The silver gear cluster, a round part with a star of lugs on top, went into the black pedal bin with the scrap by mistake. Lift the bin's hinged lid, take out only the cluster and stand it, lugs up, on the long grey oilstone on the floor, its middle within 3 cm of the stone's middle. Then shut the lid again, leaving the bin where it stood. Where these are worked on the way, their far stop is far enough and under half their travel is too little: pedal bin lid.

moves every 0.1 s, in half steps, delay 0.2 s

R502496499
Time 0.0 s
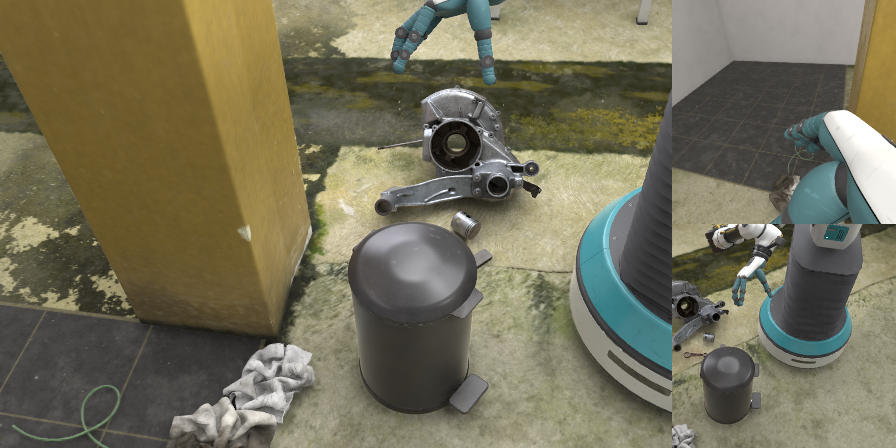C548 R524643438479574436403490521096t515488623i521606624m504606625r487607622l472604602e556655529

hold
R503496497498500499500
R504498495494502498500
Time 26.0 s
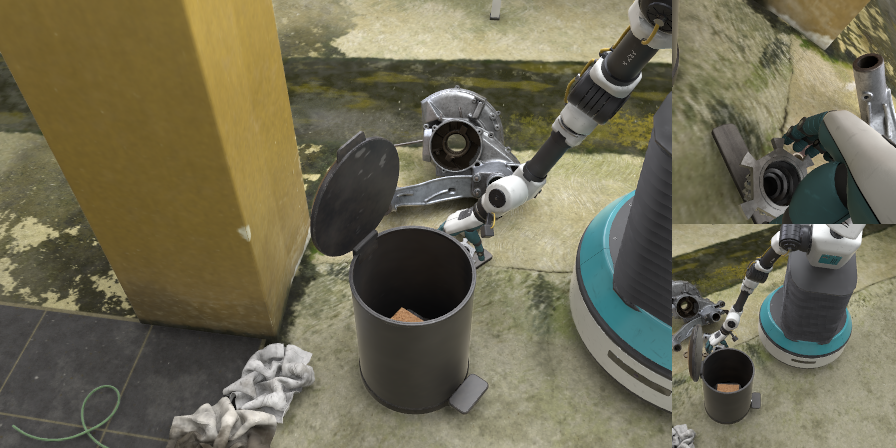C548 R546842526505599490407508535089t515495625i521598625m504599626r487599622l472598606e613727529

R502420501
R501404498502500501500
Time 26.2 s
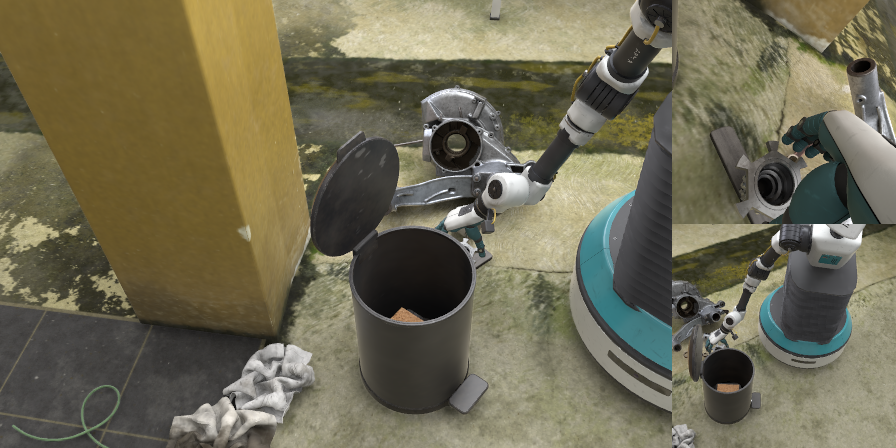C548 R546837526505599490407508535089t515495625i521598625m504599626r487599622l472598606e617725533

R500388494501500502500
R498378485504500509500
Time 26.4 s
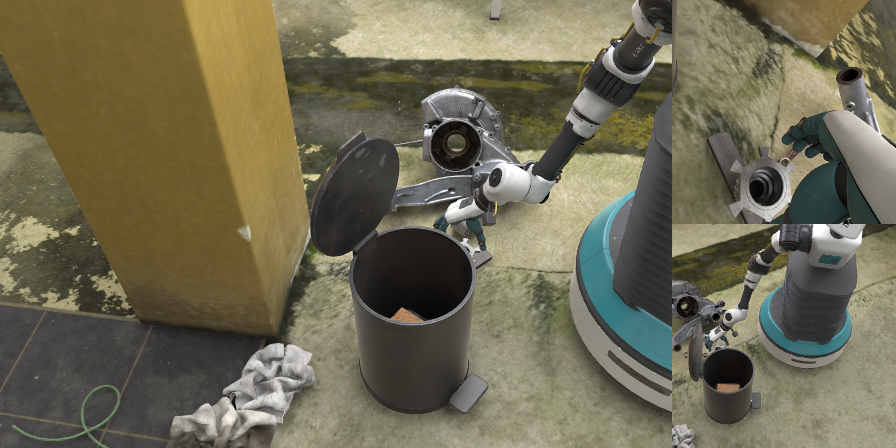C548 R546830526505599491407508535089t515495625i521598625m504599626r487599622l472598606e620720540

R496378476506500516500
R493378465508500523500
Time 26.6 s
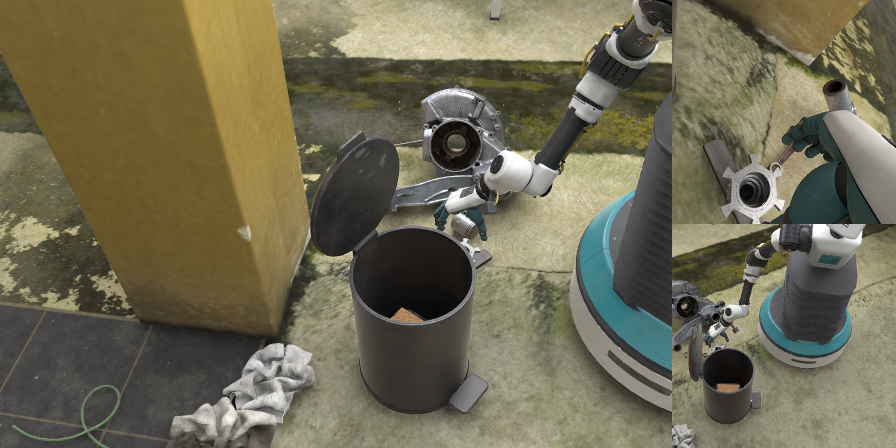C548 R546819526504600492407507535089t515495625i521598625m504599626r487599622l472598606e622714547

R491380458509500529500
R488382453509502534500
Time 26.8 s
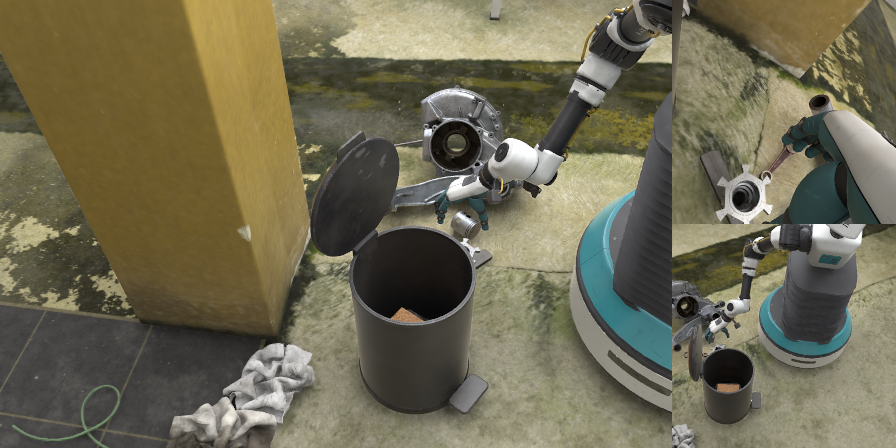C548 R545805523497600495406499535089t515495625i521598625m504599626r487599622l472598606e623708553

R488384453511502534500
R487384451511502534500
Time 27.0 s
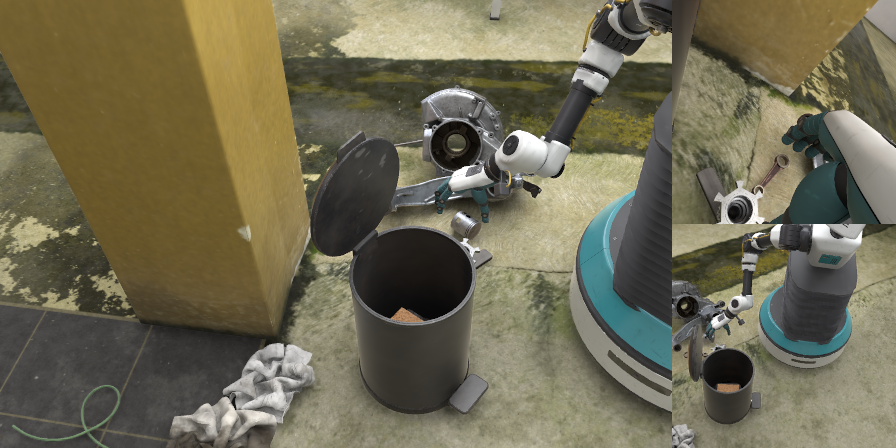C548 R545797520490599497407491535089t515495625i521598625m504599626r487599622l472598606e624705555

R485384450511500534500
R481386447511500534500
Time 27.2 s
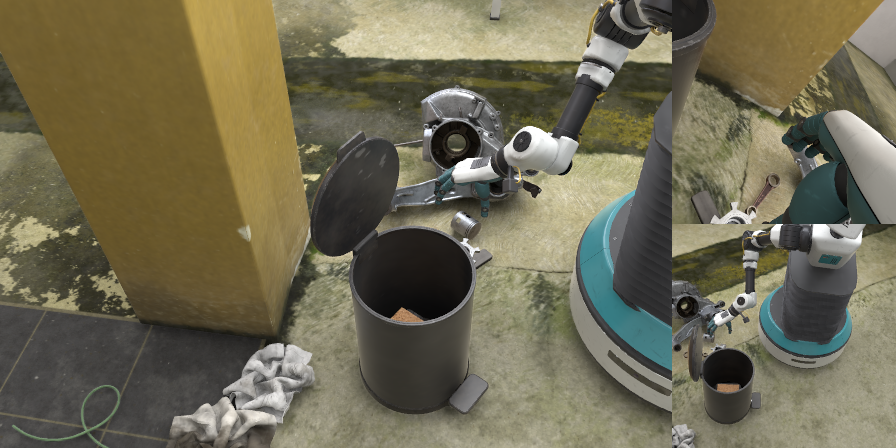C548 R543787515480598501409481536089t515495625i521598625m504599626r487599622l472598606e626704556

R475386447510500530500
R469388446509502527500
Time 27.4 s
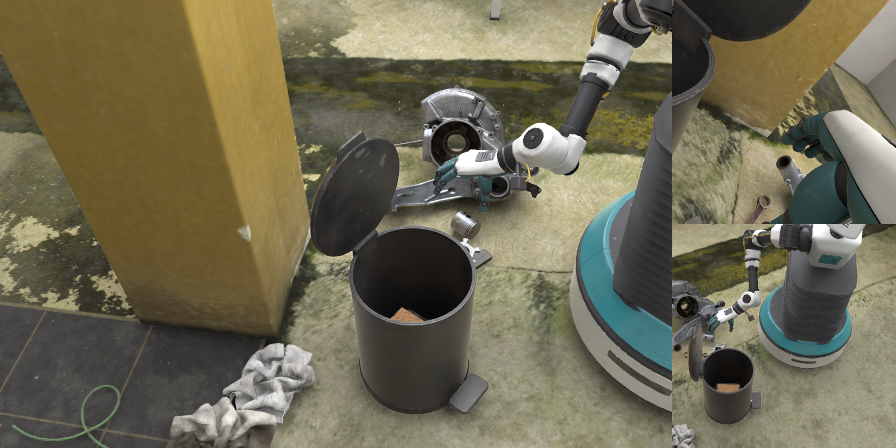C548 R541774510467594506412467534089t515495625i521598625m504599626r487599622l472598606e627705555

R463392444508502523500
R460396443507502519500
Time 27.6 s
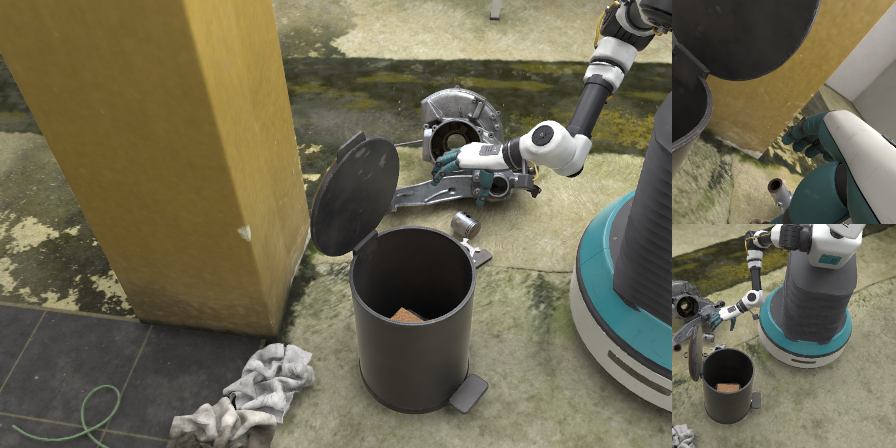C548 R539766506461592508414461534089t515495625i521598625m504599626r487599622l472598606e627707553

R453398444506500514500
R449402443506500510500
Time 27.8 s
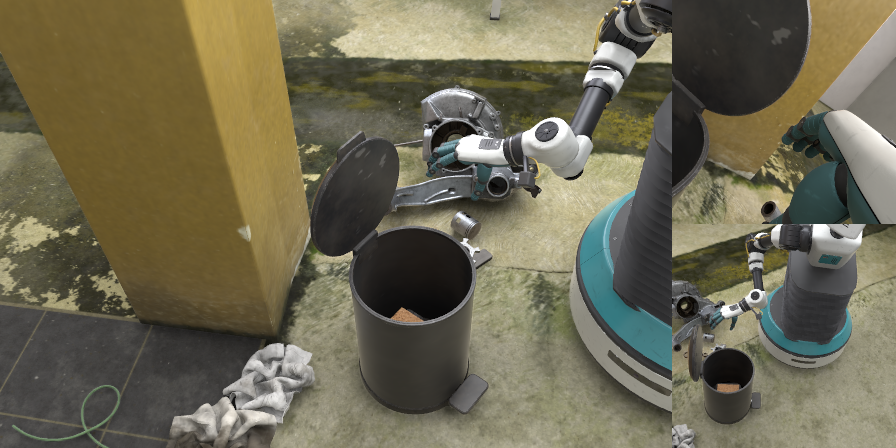C548 R535756501455589511418454533089t515495625i521598625m504599626r487599622l472598606e626712549

R443404443507500506500
R441404442505502504500
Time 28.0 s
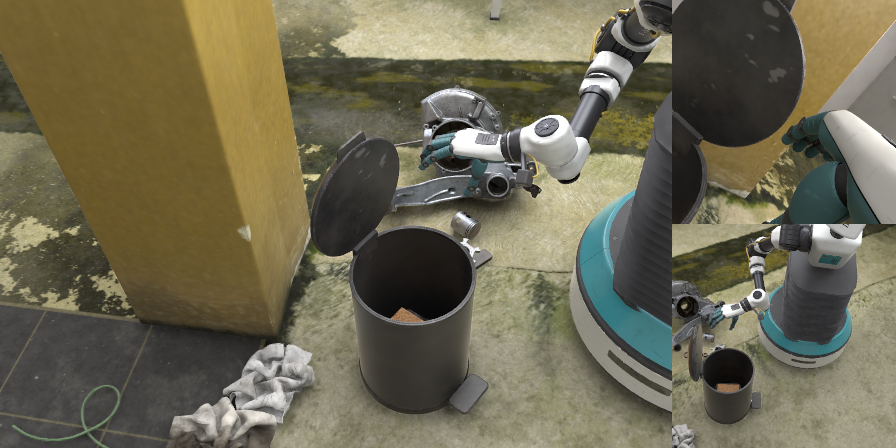C548 R530747496452587513419450532089t515495625i521598625m504599626r487599622l472598606e621716545

R441406442505502504500
R443406443
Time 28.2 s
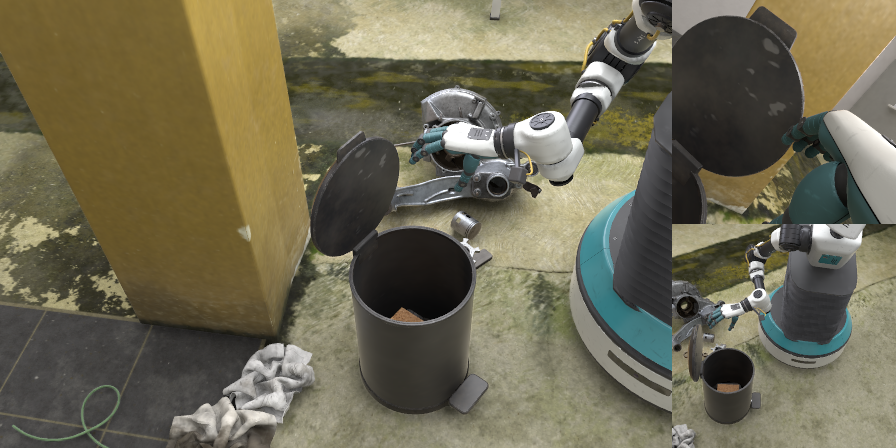C548 R525738491450586515420448531089t515495625i521598625m504599626r487599622l472598606e615721538

R441406442503500503500
R441406442503500503500
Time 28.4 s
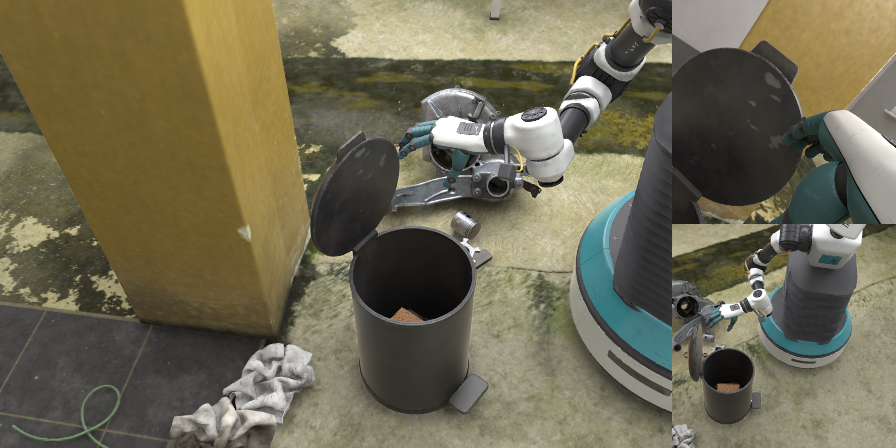C548 R519730486450585516421447531089t515495625i521598625m504599626r487599622l472598606e608726529

R440410448506502502500
R434414461502502499500
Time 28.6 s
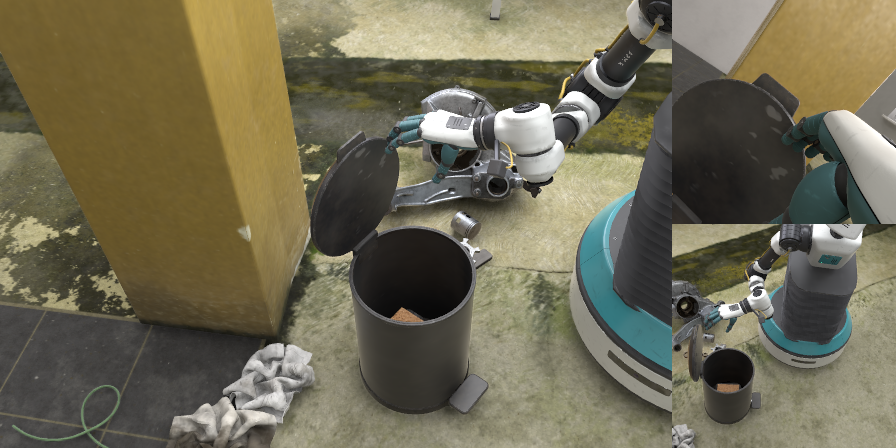C548 R513721480449585517421447531089t515495625i521598625m504599626r487599622l472598606e600730519

R426424482500500492500
R420442511495500486500
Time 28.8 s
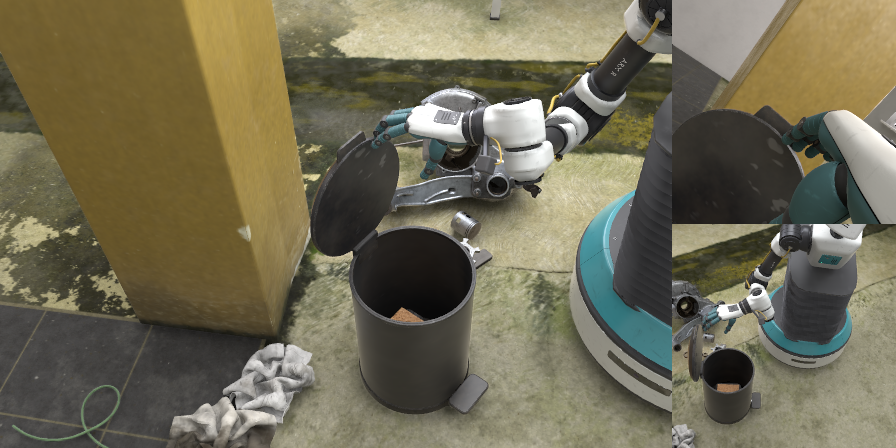C548 R506712475450584519421446530089t515495625i521598625m504599626r487599622l472598606e592730508

R425460533495500482500
R439476541493500481500
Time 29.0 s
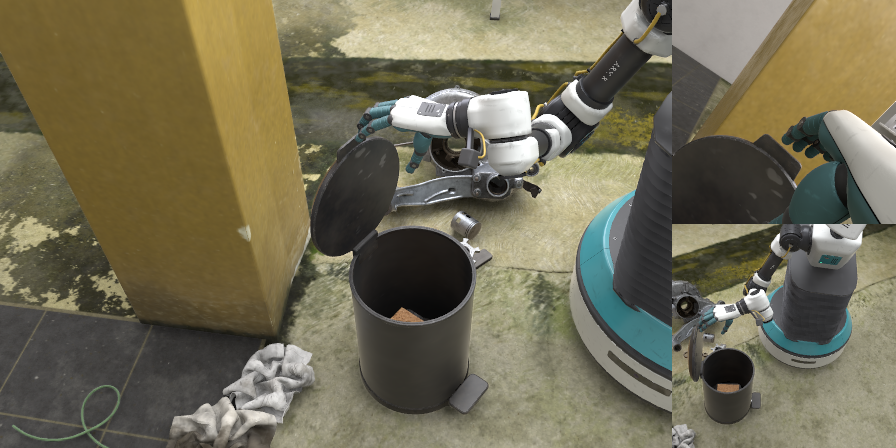C548 R500707474452586518420449530089t515495625i521598625m504599626r487599622l472598606e580725509

R459484534494500486500
R480490519
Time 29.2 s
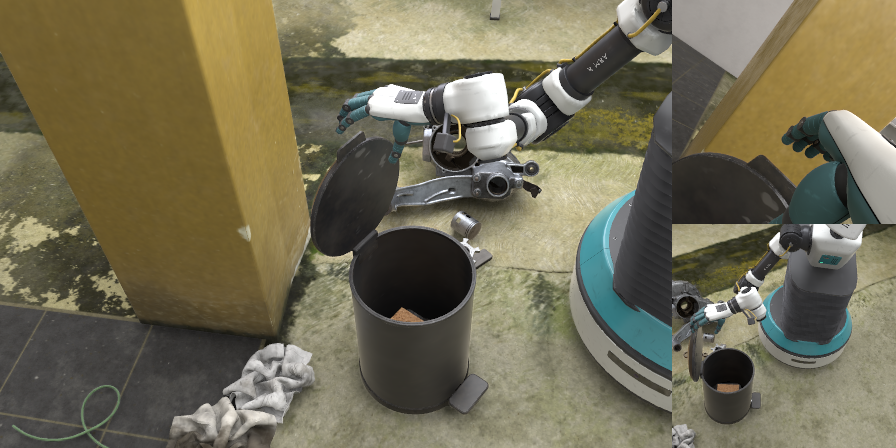C548 R493704478458589517417455532089t515495625i521598625m504599626r487599622l472598606e571716517

hold
hold
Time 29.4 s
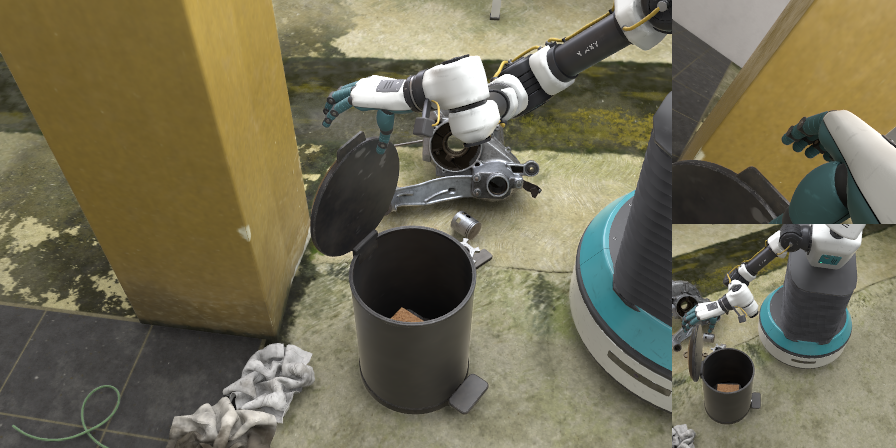C548 R489703481462591514415460533089t515495625i521598625m504599626r487599622l472598606e568711523

hold
hold
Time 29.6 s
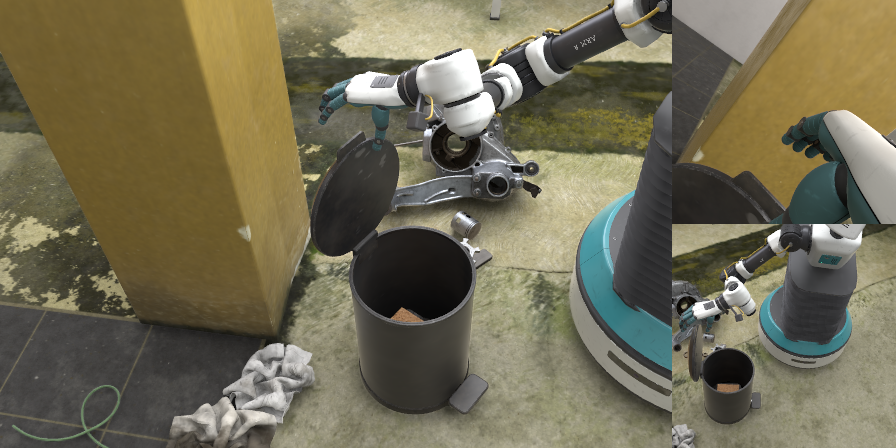C548 R489703481462591514415460533089t515495625i521598625m504599626r487599622l472598606e568710523

hold
R504498501
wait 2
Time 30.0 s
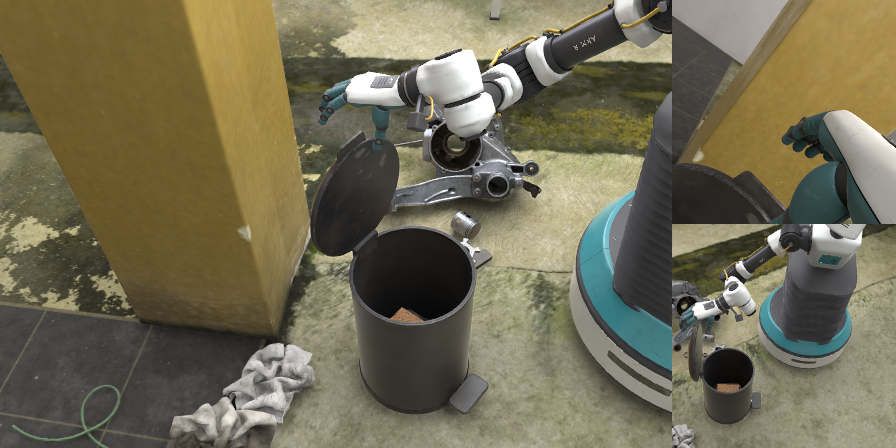C548 R489703481462591514415459533089t515495625i521598625m504599626r487599622l472598606e568710523

hold
R502512501499500496500t500509500i500491500m500491500r500492500l500492503
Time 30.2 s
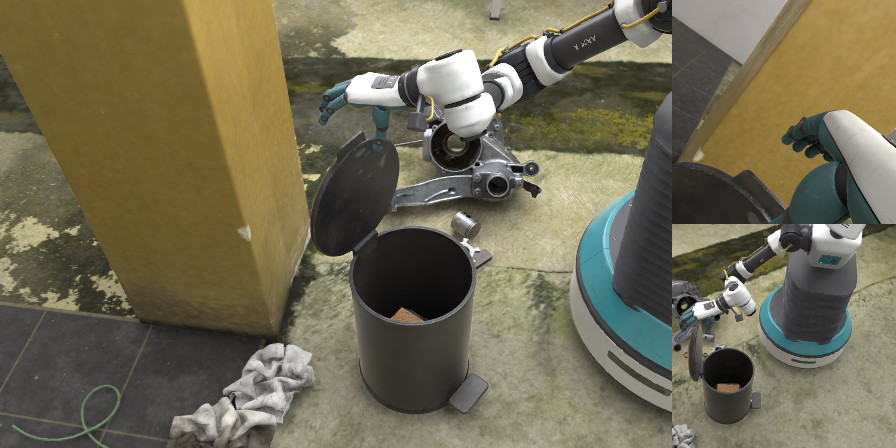C548 R489704481462591514415459533089t515495625i521598625m504599626r487599622l472598606e568710524

R499530502498500491500t500511500i500488500m500488500r500489500l500489503
R499544502497500489500t500510500i500489500m500488500r500489500l500488502
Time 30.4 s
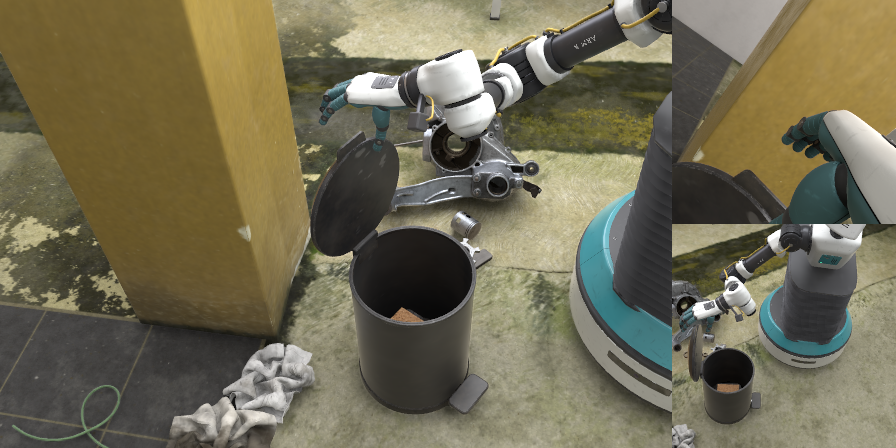C548 R489705481463592514414461533078t515500625i521592626m504593626r487594622l472592608e568710524

R498544501496500491500t500509500i500489500m500488500r500489500l500491500
R503540497496496493500t500510500i500495500m500494500r500490500
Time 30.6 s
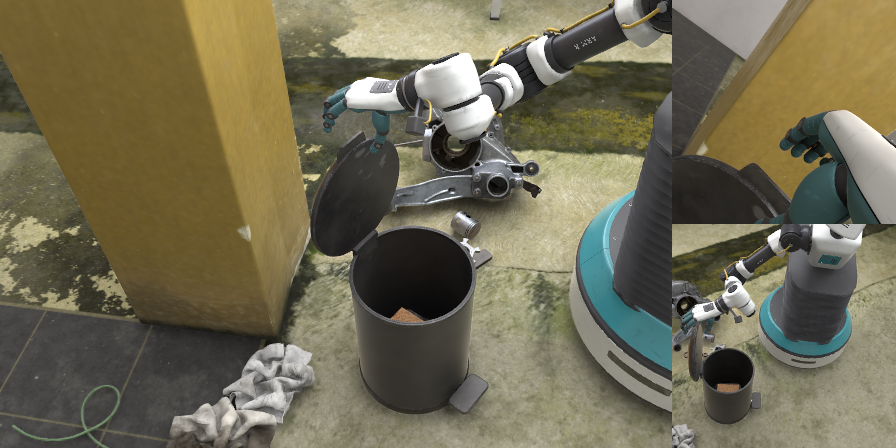C548 R489710481467593513413464533065t515506625i521585626m504586626r487587622l473583610e569711524

R508532492497492495500t500509500i500495500m500495500r500495500l500498499
R514518487498488499500t500500499r500496500
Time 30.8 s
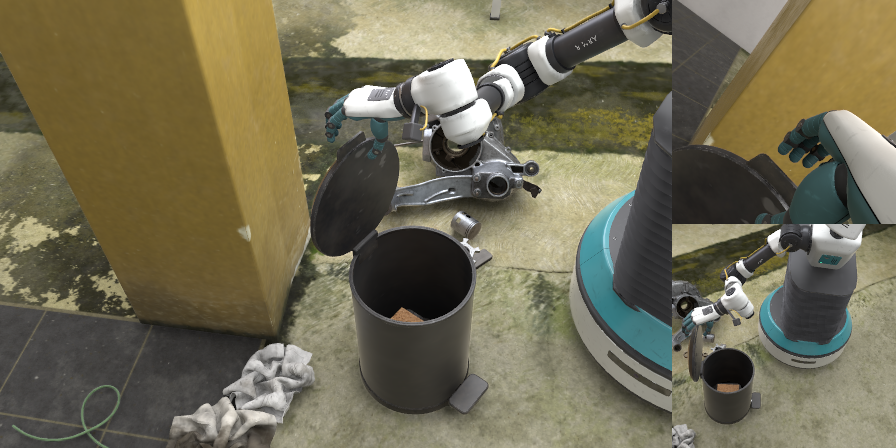C548 R489714481469594512411467532054t515512625i521581626m504581626r487580622l473579609e570711525

R517504484499486502500t501510499i500490499m500493499
R519498483501484504500t500503500i500497500m500498500
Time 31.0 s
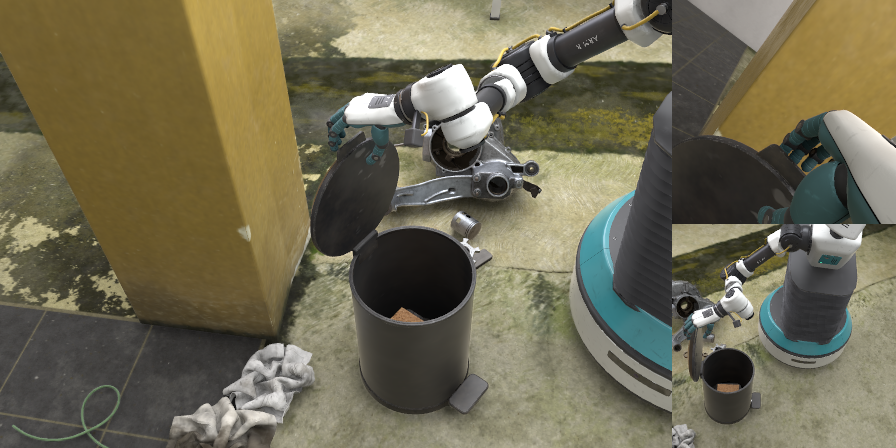C548 R490716480469595510410467530050t515514625i521579626m504580626r487579622l473579609e572712527

R519494483502484507500t501515498i500493499m500496499r500495500l500495500
R521496483502484507500t500497500i500503500m500501500r500500499l500501500
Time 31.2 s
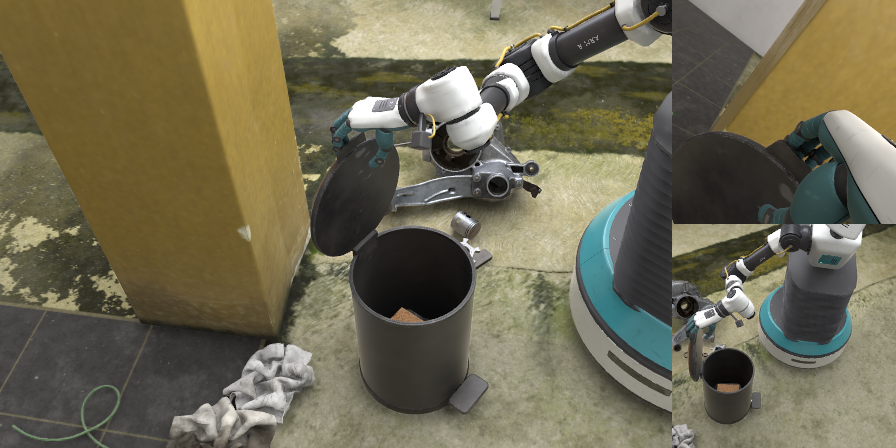C548 R492716478467594509409466524042t515519624i521575625m504576625r487577622l473579609e573712528

R519496483502484507500l500502500
R521496483500484506500r500503500
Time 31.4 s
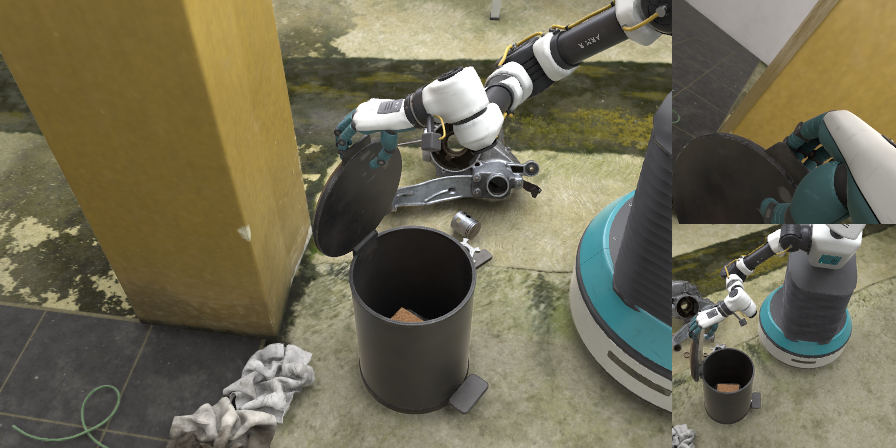C548 R493716477465593508409464520036t516524624i521574625m504575625r487575622l473577609e574712529

R522496481500484506500
R527498476500482508500
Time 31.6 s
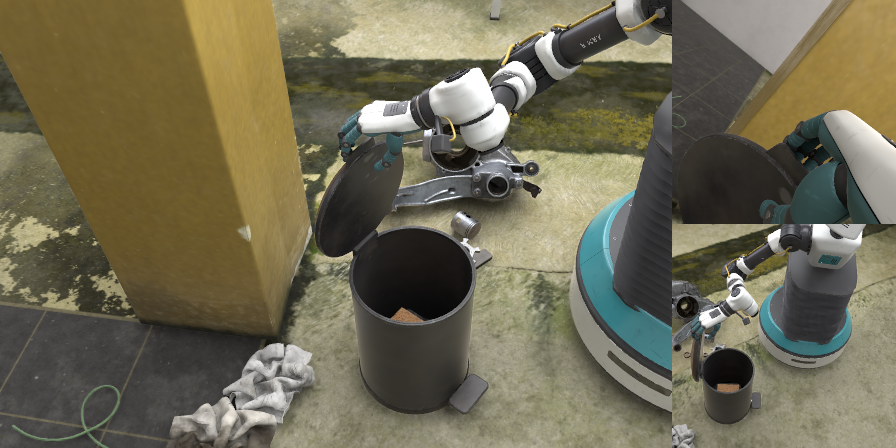C548 R495716475463592507409462516045t515517624i521577625m504577625r487578621l473580609e576712531

R530500473502480509500
R538504467501478511500
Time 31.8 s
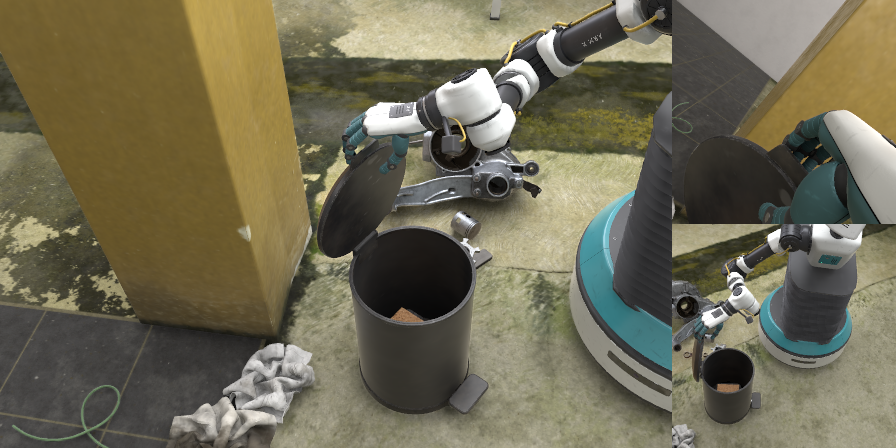C548 R497716473460592505409460510046t515516624i521578625m504577625r487578622l473580609e578712532

R544508462501476513500
R554516455498474514500
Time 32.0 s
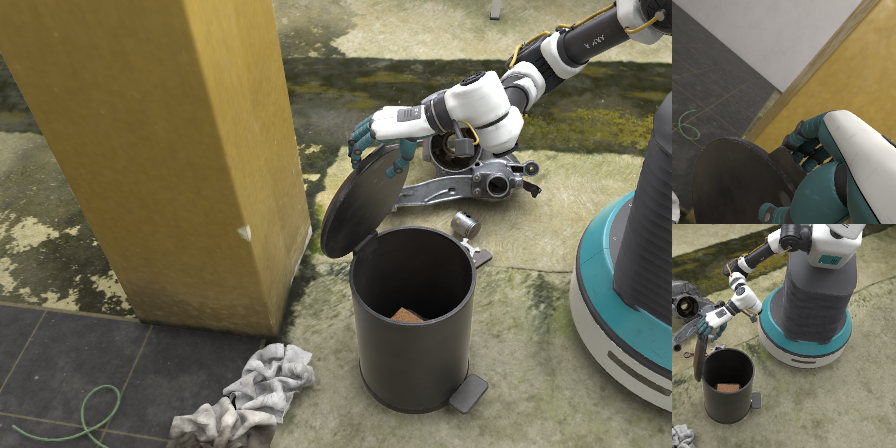C548 R500716470457590502410457504046t515516624i521578625m504577625r487578622l473580609e581715532

R559522450498470516500
R569532444497468518500
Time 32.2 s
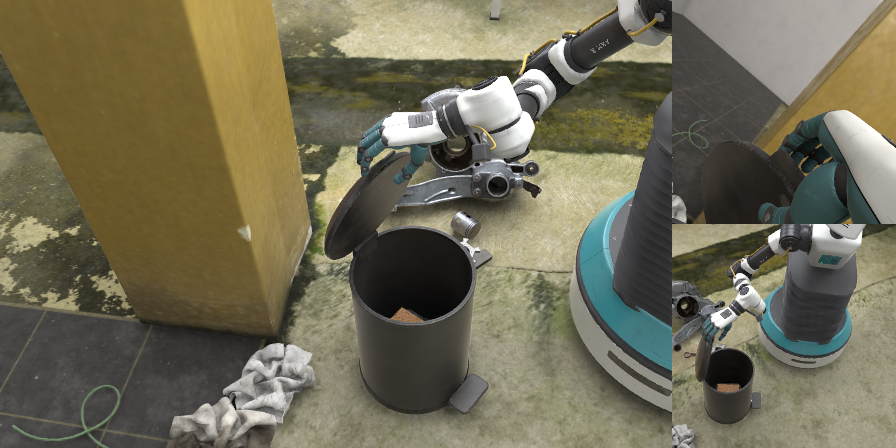C548 R504718466453588499412453497046t515516624i521578625m504577625r487578622l473580609e588720530

R574540442497468520500
R580554441494468521500
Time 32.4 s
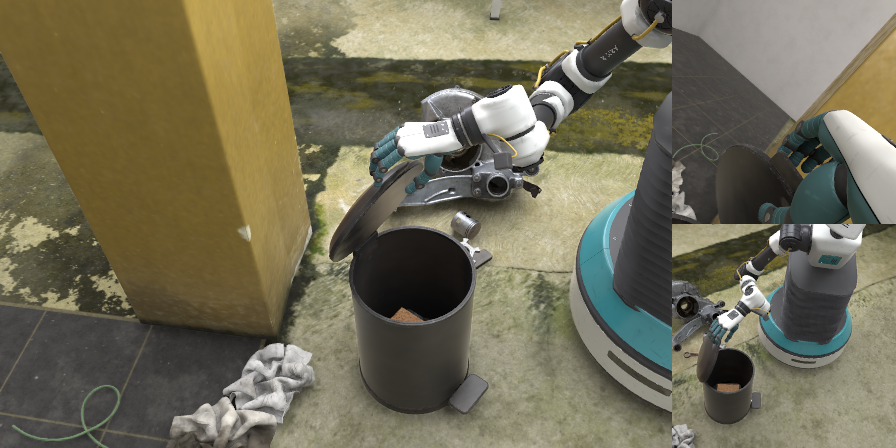C548 R510720460449585493415448488046t515516624i521578625m504577625r487578622l473580609e598725527

R577564445494470523500
R573572454492474521500
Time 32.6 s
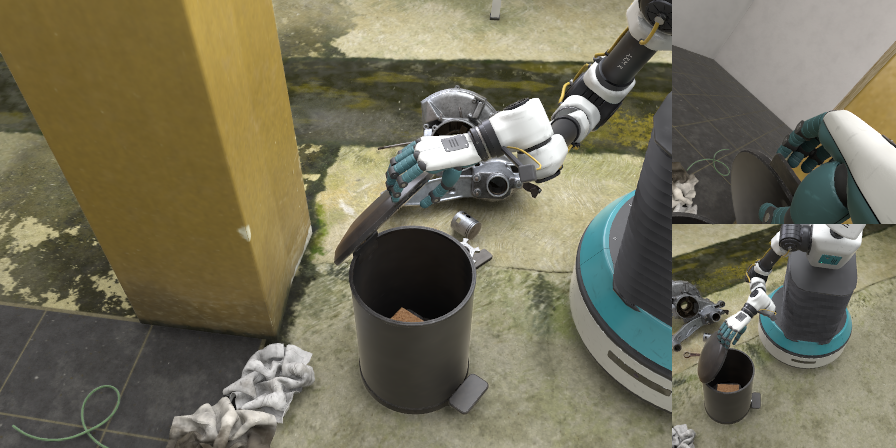C548 R517725455444582487421442481046t515516624i521578625m504577625r487578622l473580609e613730521

R562570463493478519500
R552568471491482516500
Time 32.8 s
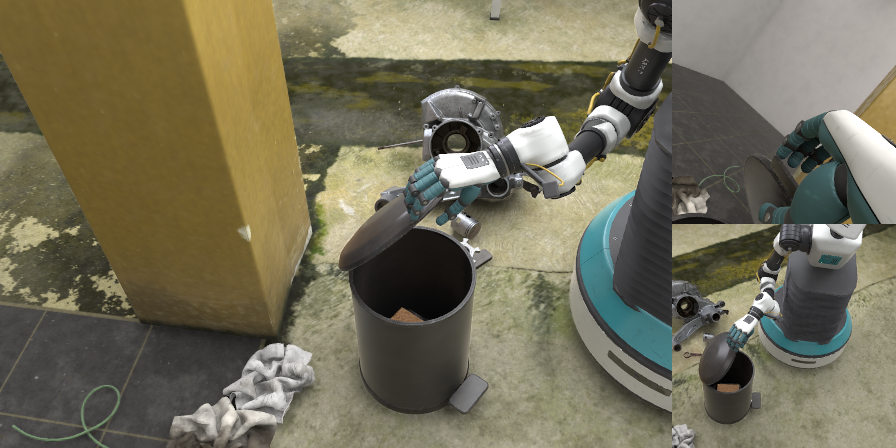C548 R523731450439577480427436475046t515516624i521578625m504577625r487578622l473580609e626731519

R544564477492484514500
R536562481492488512500
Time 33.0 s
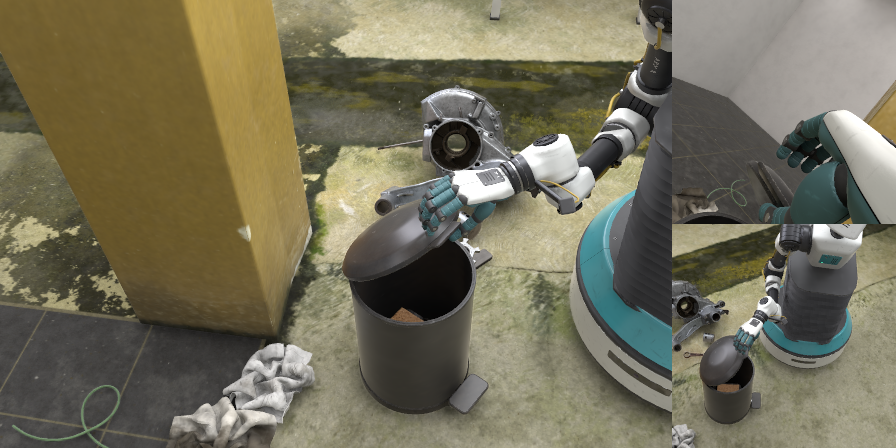C548 R528738447436573475432431473046t515516624i521578625m504577625r487578622l473580609e632730521

R531562486495490511500
R528564489492490512500
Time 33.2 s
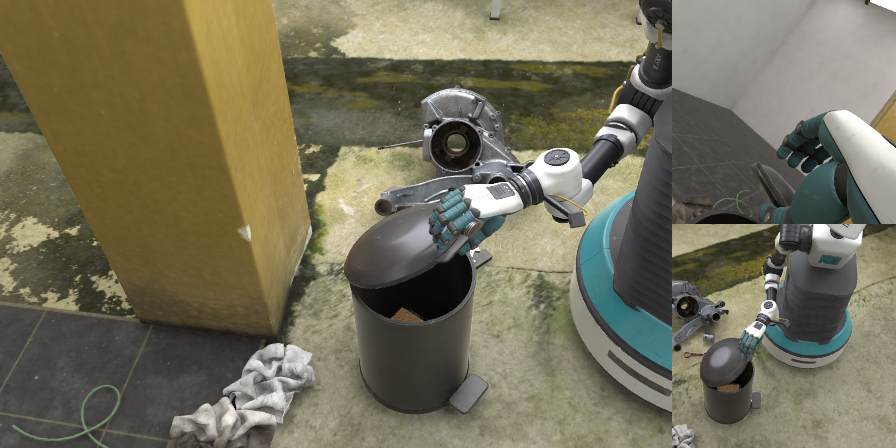C548 R532743445434570471437428471046t515516624i521578625m504577625r487578622l473580609e632728525

R525568492492492512500
R524576494490492514500t499501500
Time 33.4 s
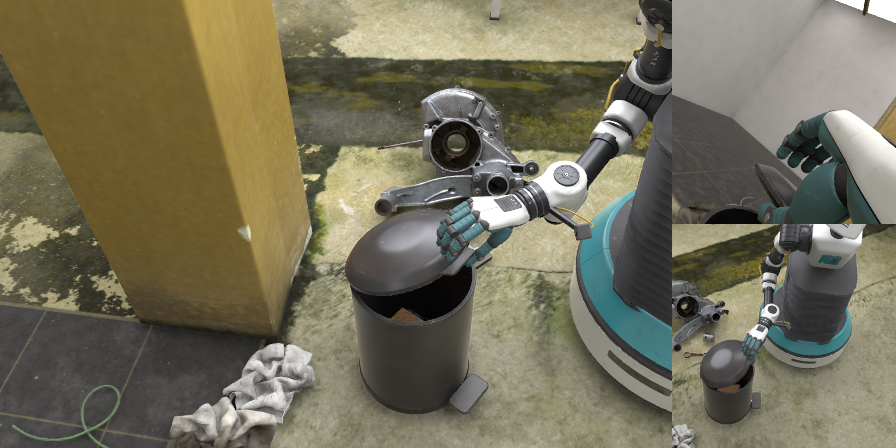C548 R535750443432566469440425471046t515516624i521578625m504577625r487578622l473580609e630727528

R522584496489494516500
R518582497492494514500
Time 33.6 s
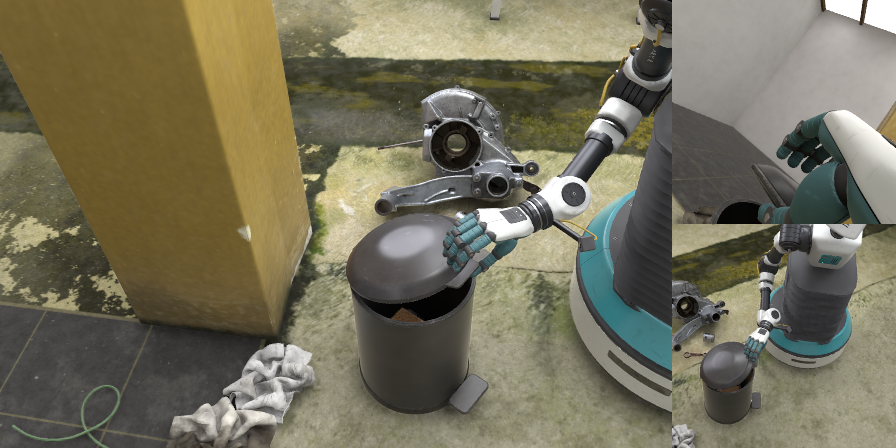C548 R537757442430563466444422472047t515516624i521578625m504577625r487578622l473580609e629727529

R511572499492496512500
R504552499495498509500
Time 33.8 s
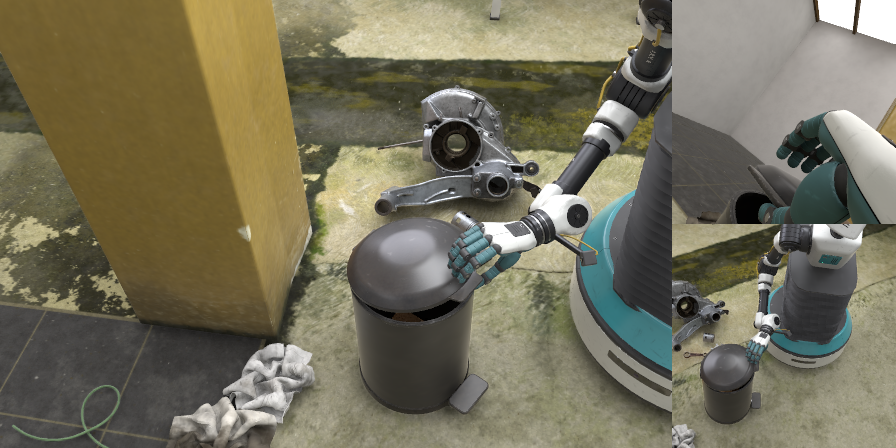C548 R539767442427557462450418473046t515516624i521578625m504577625r487578622l473580609e628727527

R504536501496498507500
R502518501
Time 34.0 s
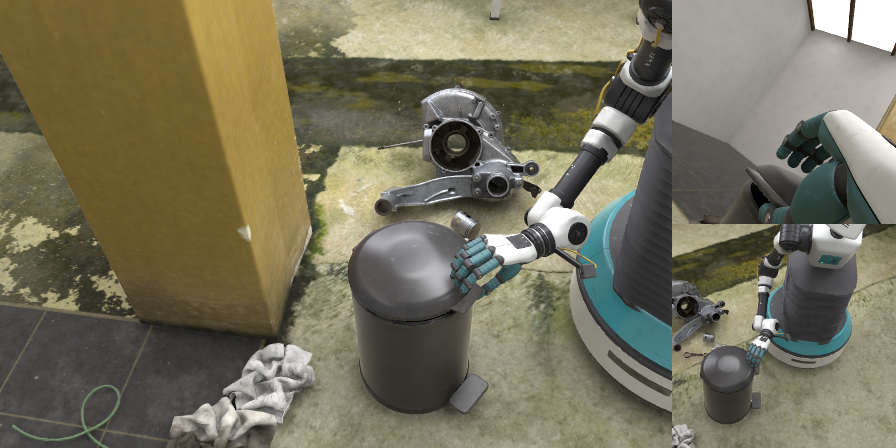C548 R539771442426555461452416474046t515516624i521578625m504577625r487578622l473580609e627729525

R502506501
hold
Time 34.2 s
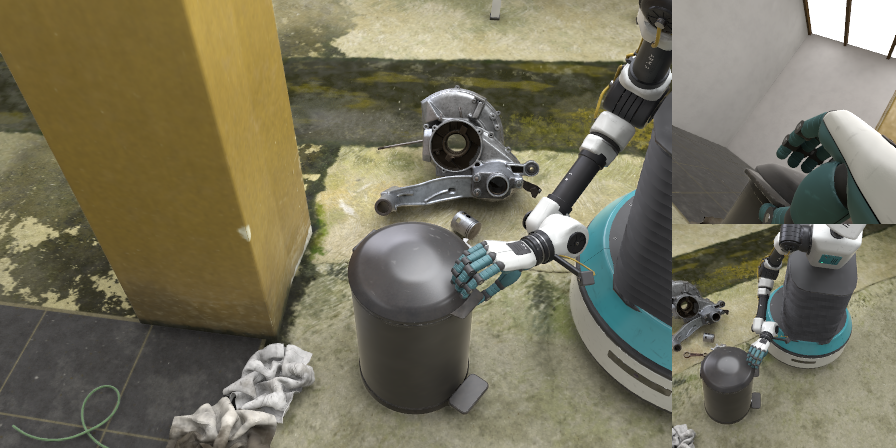C548 R540773442425553460453415475046t515516624i521578625m504577625r487578622l473580609e626729524

hold
hold
